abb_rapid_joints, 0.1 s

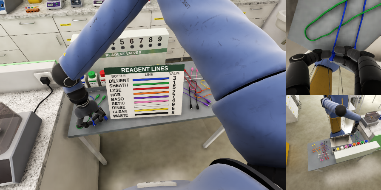R joints 107 -2 -124 112 -52 4 -93, 558 151 828, 0 0 -100, 40 -92 0, 5, tips 0 -16 158, 15 10 160, -15 11 160. Torso joints 698. Base. Camera 132 -21 1509, 62 -16 -77, -25 -97 0
MoveAbsJ [107.4,-2.2,-124.5,112.3,-51.5,3.7,-92.8], vmax, fine, tool0;
g_MoveTo 4.8;
Set_thumb [0.0,-16.5,158.4];
Set_index [15.2,10.2,159.7];
Set_middle [-15.2,11.5,159.9];
Set_torso [697.7];
Set_base [0.0,0.0,0.0];

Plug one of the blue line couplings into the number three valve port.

MoveAbsJ [107.6,-2.2,-124.3,112.4,-51.6,3.9,-92.8], vmax, fine, tool0;
g_MoveTo 0.0;
Set_thumb [0.0,-5.1,151.9];
Set_index [15.2,1.1,154.3];
Set_middle [-15.2,1.6,154.5];
Set_base [-0.1,0.2,0.0];
